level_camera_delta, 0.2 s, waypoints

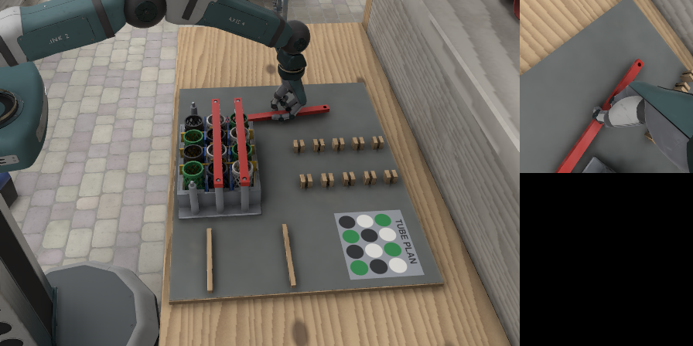R 52 807 1011, -60 80 -7, 79 60 9, 0, tips 34 53 118, 21 42 64, 5 47 120. Base. Camera 843, 1 71 70, 100 -2 0

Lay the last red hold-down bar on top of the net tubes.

R500466500500500500500t495498501i500499500m500500500 B500500500
